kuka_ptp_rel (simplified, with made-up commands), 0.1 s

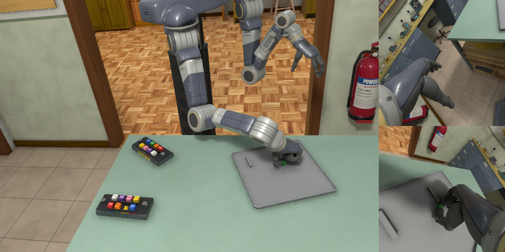R joints 29 39 -21 66 51 -99 -81, 523 -232 7, 0 0 -100, 20 98 0, 4, tips 18 32 107, 18 60 108, 7 43 68, -10 40 60, -21 39 54. L joints -23 12 26 138 -3 -111 -6, 371 201 138, 0 0 -100, -100 0 0, 96, tips 15 12 123, 21 -106 124, 4 -106 125, -13 -107 122, -28 -104 102. Torso joints 558. Base. Camera 940 -1014 775, -62 56 -55, 72 68 -12

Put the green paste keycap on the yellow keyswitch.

R: PTP_REL {A1 0.02, A2 0.17, A3 0.08, A4 0.46, A5 0.09, A6 -0.50, A7 0.42}
R: GRIP(0.0)
R: SET_middle({middle_x 0.0, middle_y 0.0, middle_z -0.9})
